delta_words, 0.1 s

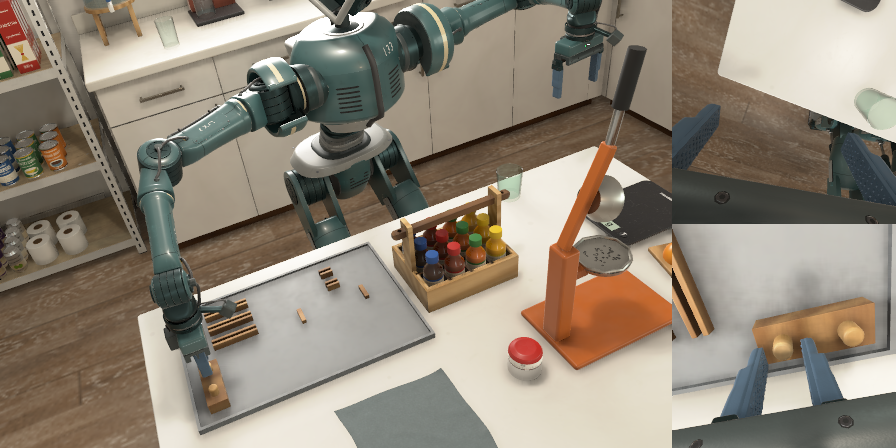R -406 910 786, -1 100 0, 36 1 -93, 31. L 479 721 1380, 0 100 0, -86 0 -51, 110. Base. Camera 1720, -9 61 79, 99 15 0

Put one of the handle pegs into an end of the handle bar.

R down 10 tipaway 0 L right 0 B500500500
